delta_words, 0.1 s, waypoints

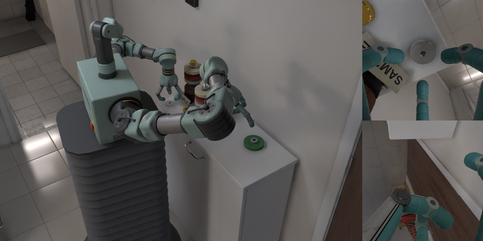R 190 987 1196, 42 91 5, 90 -42 12, 91, tips 0 27 97, 58 33 147, -58 33 147. L -85 1265 1699, 0 100 1, -86 0 -52, 52, tips 0 34 135, 30 -17 135, -29 -17 135. Base. Camera 1307, -1 64 77, 100 2 0

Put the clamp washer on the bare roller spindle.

R left 1 down 1 tipaway 0t500500500i500500500m499500500 L right 1 down 35 near 2 tipaway 0 close 1t500500500i500500499m500500500 B500500500
